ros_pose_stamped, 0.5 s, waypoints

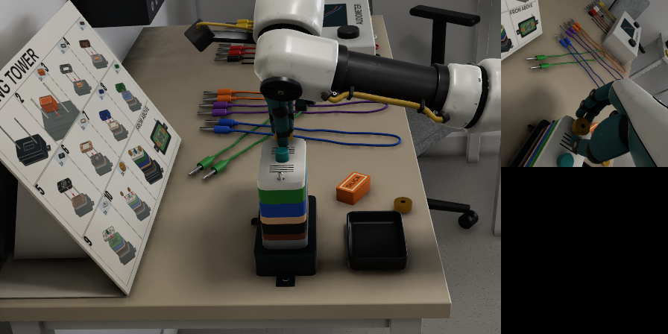R 566 -338 1000, 0 1 -100, -5 -100 -1, 25, tips 15 27 125, 24 67 125, 7 67 125, -10 40 66, -21 39 59. Base. Camera 599 524 1441, 1 -87 -50, -100 3 -8
pose: {position: {x: 0.5661, y: -0.3379, z: 0.9996}, orientation: {x: -1.000, y: 0.023, z: -0.002, w: 0.004}}
gripper: {position: 0.0249}
thumb: {thumb_x: 0.0153, thumb_y: 0.0271, thumb_z: 0.1245}
index: {index_x: 0.0236, index_y: 0.0671, index_z: 0.1253}
middle: {middle_x: 0.0066, middle_y: 0.0670, middle_z: 0.1255}
ring: {ring_x: -0.0098, ring_y: 0.0403, ring_z: 0.0659}
little: {little_x: -0.0213, little_y: 0.0394, little_z: 0.0594}
base: {forward: 0.0000, left: 0.0000, turn_left: 0.000}

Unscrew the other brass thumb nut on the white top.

pose: {position: {x: 0.5658, y: -0.3380, z: 1.0008}, orientation: {x: -0.986, y: 0.164, z: 0.000, w: -0.001}}
gripper: {position: 0.0044}
thumb: {thumb_x: 0.0166, thumb_y: 0.0424, thumb_z: 0.1201}
index: {index_x: 0.0228, index_y: 0.0595, index_z: 0.1235}
middle: {middle_x: 0.0056, middle_y: 0.0586, middle_z: 0.1229}
ring: {ring_x: -0.0098, ring_y: 0.0403, ring_z: 0.0629}
little: {little_x: -0.0212, little_y: 0.0393, little_z: 0.0565}
base: {forward: 0.0000, left: 0.0001, turn_left: 0.000}
